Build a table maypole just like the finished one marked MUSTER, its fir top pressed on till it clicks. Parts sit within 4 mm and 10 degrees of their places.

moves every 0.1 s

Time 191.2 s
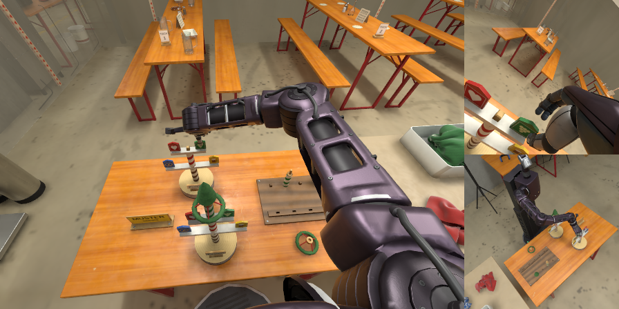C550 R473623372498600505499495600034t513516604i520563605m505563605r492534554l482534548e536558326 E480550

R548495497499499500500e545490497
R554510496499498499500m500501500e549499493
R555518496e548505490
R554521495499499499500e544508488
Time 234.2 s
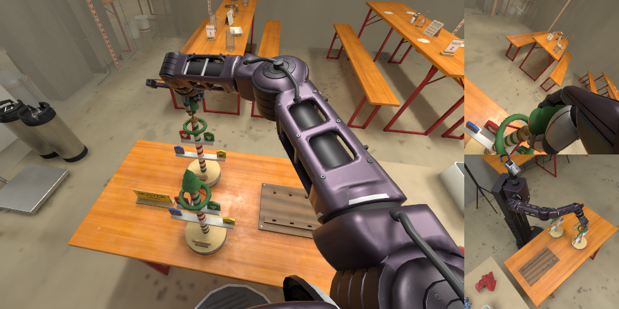C550 R465601385496600498515503599024t512518604i520556605m505554605r492536547l482535543e520546325 E480550

R500503497
R499503497501500499500
R499504497t503521494
R499504497
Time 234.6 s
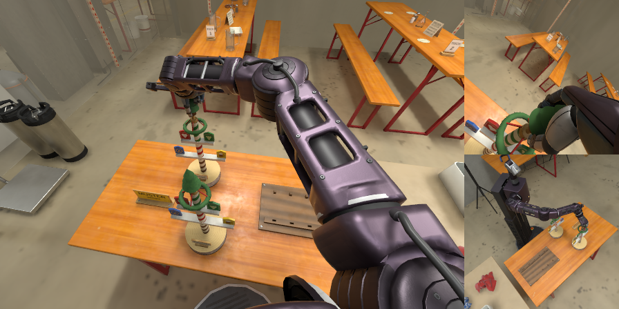C550 R465602384497600499515502599024t512518604i520556605m505554605r492536547l482535543e520547325 E480550

R500505498
R500505499
R500505499t502514497i498493498m500495498
R499504498
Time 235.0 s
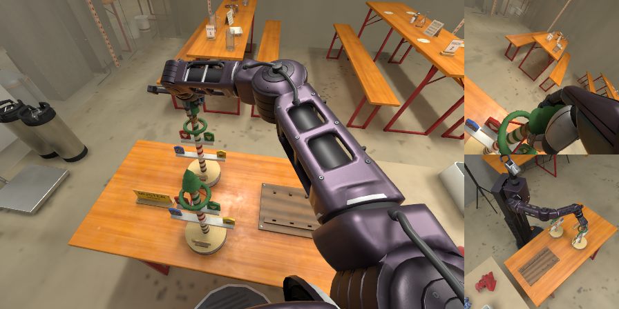C550 R465604384497600499515502599025t513518604i520556605m505554605r492536547l482535543e520548325 E480550

R499504498
R499504499t501515497
R499505499
R499505499
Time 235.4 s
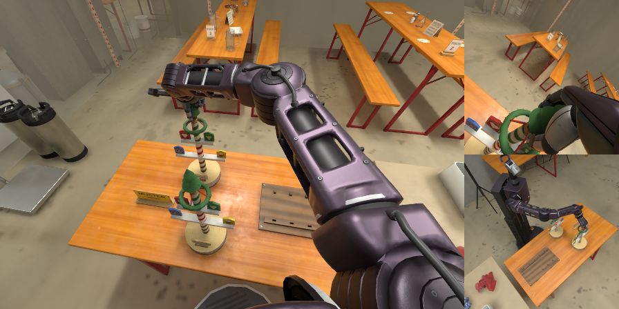C550 R465606384497600499515502599025t513518604i520557605m505555605r492536547l482535543e520549325 E480550

hold
R500503498t500516497m500494499
Rt500518496i499491498m500493498
R499500499t501521495i499490498m500491497
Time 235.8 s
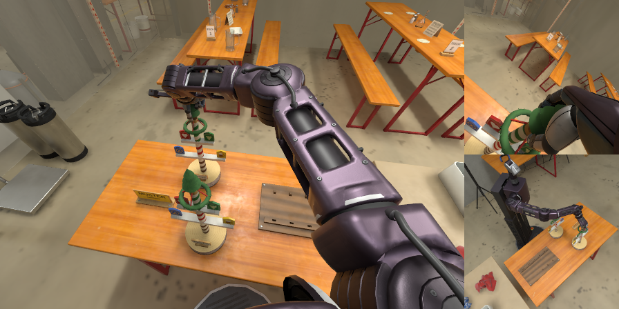C550 R465607384497600499515501599025t512518604i520557605m506554605r492536547l482535543e520550325 E480550

hold
Rm499491497
hold
hold
hold
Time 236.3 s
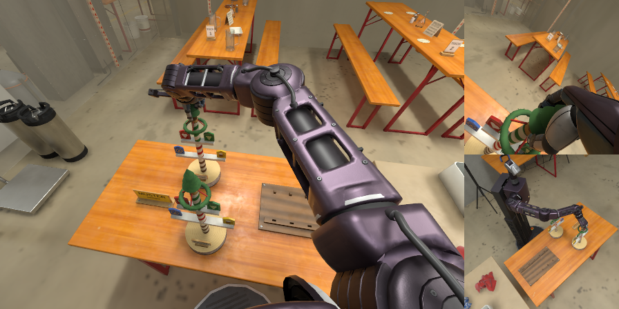C550 R465607384497600499515502599024t512518604i520556605m505554605r492536547l482535543e519550325 E480550

R500502498
R500505499
R500507499
R499509499
R499510499
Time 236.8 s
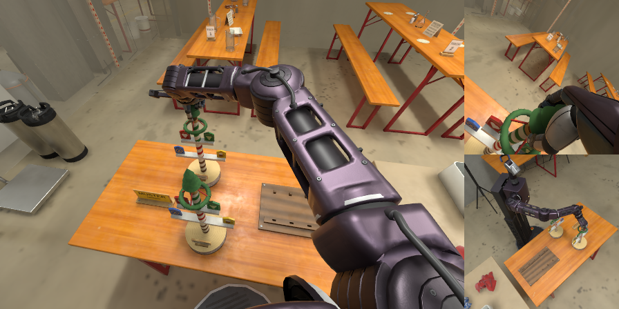C550 R465607385497600499515501599024t512519604i520556605m505554605r492536547l482535543e519550326 E480550

R499511499
hold
hold
hold
R499504500t500520494
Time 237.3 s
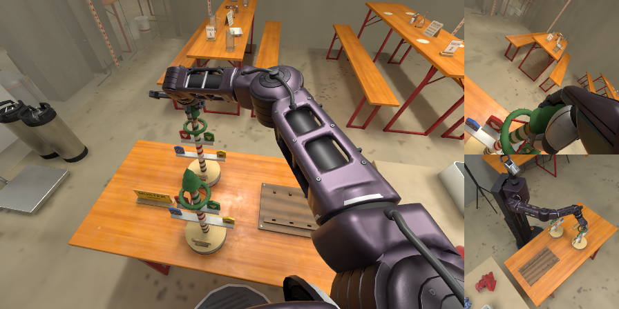C550 R465607385497600500515501599023t512519604i520556605m505554605r492536547l482535543e519551326 E480550

R499498500
R499497500
hold
hold
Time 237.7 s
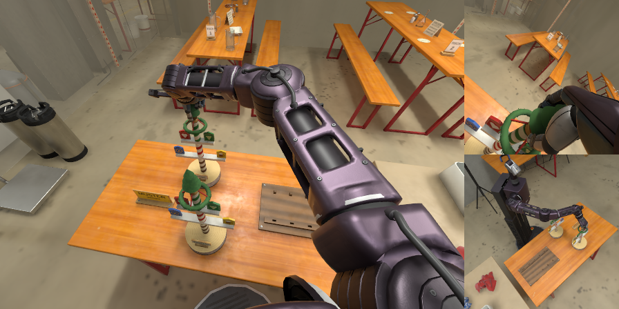C550 R465607384497600499515502599023t512519604i520556605m505554605r492536547l482535543e520550324 E480550

hold
hold
hold
Rt500515497i499493499m500494498
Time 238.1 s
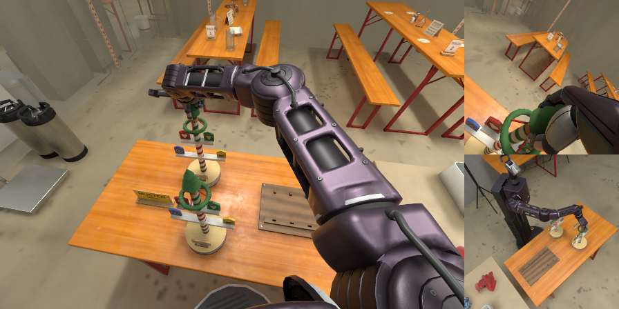C550 R465607384497600499515502599024t512518604i520556605m505554605r492536547l482535543e520550325 E480550

Rt500505499i500498499m500498499
Rt500499500i500501500m500501500
Rt500497500i500503500m500503500
Rt500496500i500505500m500505500
Rt500484500i500518500m500522500r500499502l501498502
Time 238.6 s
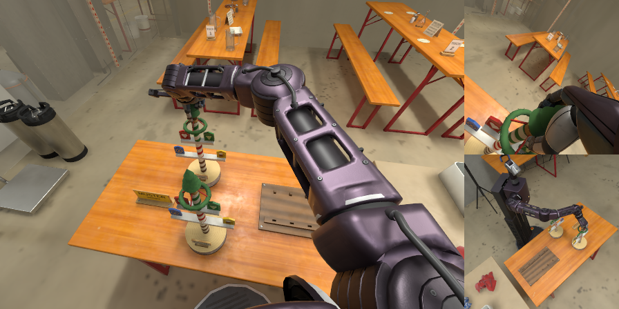C550 R465607384497600499515502599033t512514604i520561605m505558605r492536547l482535543e520550325 E480550

Rt501481500i500518500m500519500r500498506l500499502
Rt501490500i500512500r500500504l500499505
Rt500499500r500499503l500499504
Rr500500503l500500503
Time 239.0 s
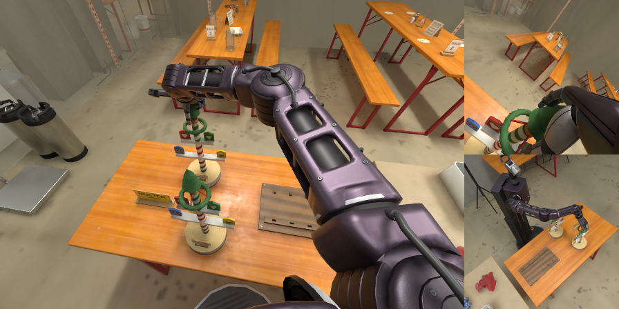C550 R465606384497600499515502599062t513502604i520576605m505576605r492534553l482533548e520550325 E480550

hold
Rt500501500r499500504l500500501
Rt500501500r499500504
Rr500500504
Rl501500501
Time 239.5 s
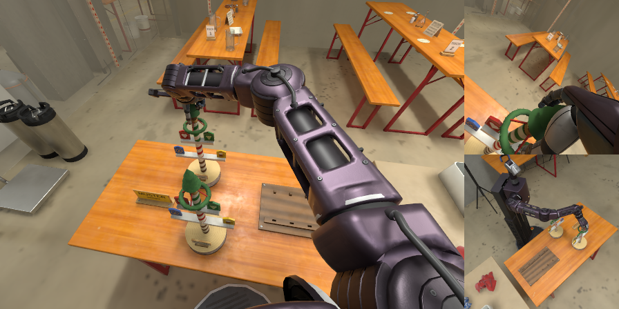C550 R465606384497600499515502599060t513503604i520576605m505576605r492534557l482533550e520550325 E480550

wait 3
Rr499500500
Rr500500499
R499498498
R499491498r500500499
R500480498r500500499
